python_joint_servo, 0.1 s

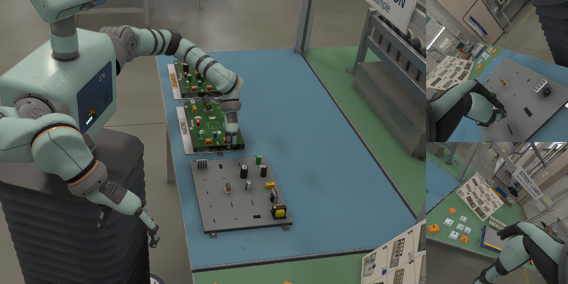R joints 54 131 -42 118 133 -62 32, 367 -435 422, 0 0 -100, 100 0 0, 81, tips 13 -10 103, 18 89 104, 3 90 105. L joints 15 71 -27 111 107 -61 -24, 385 293 88, 0 0 -100, -44 90 0, 0, tips 13 -32 104, 14 -44 106, 6 -37 63. Torso joints 311. Base. Camera 635 -942 1040, -19 78 -60, 96 27 4
right.servo_j([0.941, 2.286, -0.727, 2.059, 2.316, -1.084, 0.565])
right.gripper.move(0.081)
right.move_thumb(0.013, -0.010, 0.103)
right.move_index(0.018, 0.089, 0.104)
right.move_middle(0.003, 0.090, 0.105)
left.servo_j([0.257, 1.235, -0.472, 1.930, 1.859, -1.060, -0.427])
left.gripper.move(0.000)
left.move_thumb(0.013, -0.032, 0.104)
left.move_index(0.014, -0.044, 0.106)
left.move_middle(0.006, -0.037, 0.063)
torso.move(0.311)
base.move(0.000, 0.000, 0.000)

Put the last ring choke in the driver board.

right.servo_j([0.940, 2.285, -0.727, 2.058, 2.315, -1.085, 0.565])
left.servo_j([0.310, 1.198, -0.515, 1.945, 1.800, -1.069, -0.347])
left.gripper.move(0.018)
left.move_thumb(0.013, -0.015, 0.104)
left.move_index(0.013, -0.063, 0.105)
